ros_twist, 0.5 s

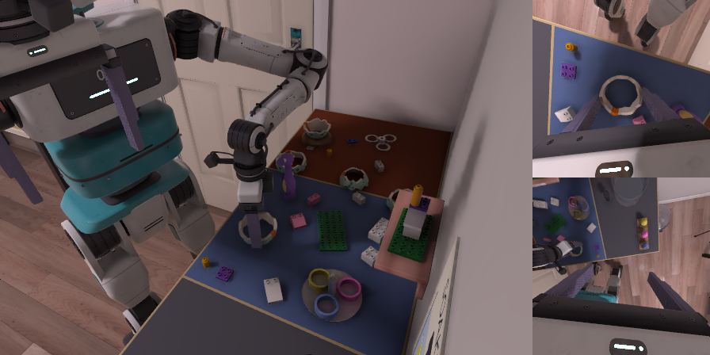R 391 -153 1211, 0 0 -100, 0 -100 0, 128. L 362 137 834, 0 0 -100, -66 75 0, 92. Base. Camera 829 -240 1472, -58 52 -63, 71 70 -8

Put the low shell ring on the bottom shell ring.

right_twist: {linear: {x: 0.000, y: 0.000, z: 0.000}, angular: {x: 0.00, y: 0.00, z: 0.00}}
right_gripper: {position: 0.128}
left_twist: {linear: {x: 0.008, y: 0.080, z: 0.197}, angular: {x: 0.00, y: -0.01, z: 0.98}}
left_gripper: {position: 0.089}
cmd_vel: {linear: {x: 0.000, y: 0.000}, angular: {z: 0.000}}
